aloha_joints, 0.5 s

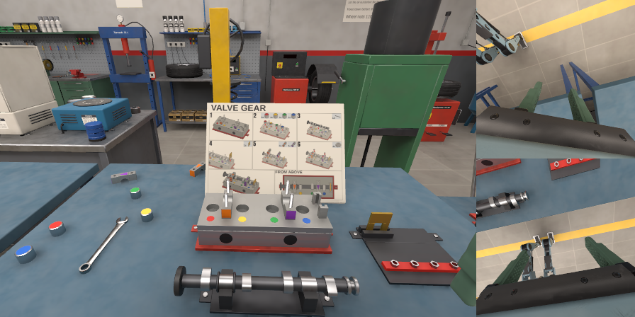R joints 149 60 -79 123 -58 110 -109, 363 -270 1073, 0 0 -100, -2 -100 0, 110. L joints 81 109 -29 125 113 -100 -7, 305 470 1004, -1 0 -100, 53 85 -1, 52. Torso joints 337. Base. Head 0 26. Camera 228 0 1269, 90 0 -44, 0 -100 0
[1.410, 1.895, -0.513, 2.181, 1.967, -1.751, -0.123, 0.48, 2.597, 1.055, -1.378, 2.154, -1.020, 1.924, -1.903, 1.00, 0.337, 0.000, 0.000, 0.000, 0.000, 0.453]

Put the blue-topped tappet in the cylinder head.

[1.581, 1.412, -0.606, 1.941, 1.655, -2.012, -0.266, 0.48, 2.529, 1.245, -1.393, 2.184, -1.121, 1.935, -2.080, 1.00, 0.336, 0.000, 0.000, 0.000, 0.000, 0.453]
